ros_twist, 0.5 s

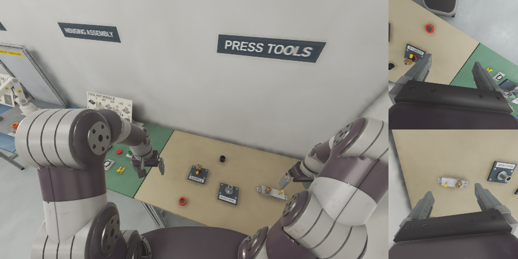R 324 -433 240, 0 0 -100, 0 100 0, 94. L 366 195 276, 0 0 -100, 0 100 0, 94. Base. Camera 28 -1 866, 71 1 -70, 1 -100 0

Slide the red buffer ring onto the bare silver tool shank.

right_twist: {linear: {x: -0.001, y: 0.000, z: 0.000}, angular: {x: 0.00, y: 0.00, z: 0.00}}
right_gripper: {position: 0.094}
left_twist: {linear: {x: -0.001, y: 0.000, z: 0.000}, angular: {x: 0.00, y: 0.00, z: 0.00}}
left_gripper: {position: 0.094}
cmd_vel: {linear: {x: 0.073, y: -0.015}, angular: {z: -0.001}}
